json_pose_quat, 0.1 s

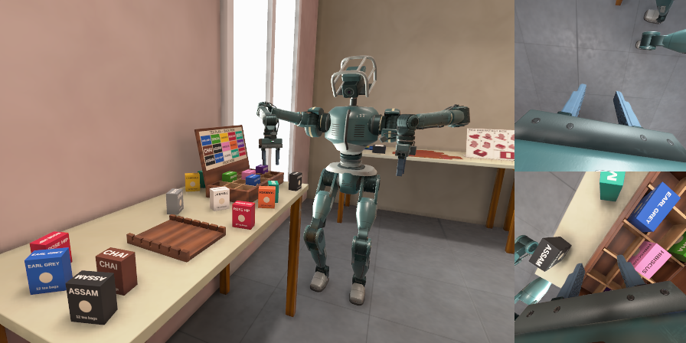R 510 -279 137, 11 11 -99, 77 -63 2, 60. L 450 297 152, 1 -1 -100, -100 8 -1, 51. Base. Camera 1764 329 405, -86 -47 -22, -48 88 2
{"right": {"position": [0.510, -0.279, 0.137], "rotation": [0.025, -0.900, -0.428, -0.076], "gripper": 0.060}, "left": {"position": [0.450, 0.297, 0.152], "rotation": [0.000, 0.677, -0.736, 0.007], "gripper": 0.051}, "base": [0.000, 0.000, 0.000]}

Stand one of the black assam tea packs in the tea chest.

{"right": {"position": [0.494, -0.259, 0.138], "rotation": [0.020, -0.932, -0.352, -0.081]}, "left": {"position": [0.449, 0.297, 0.152]}}
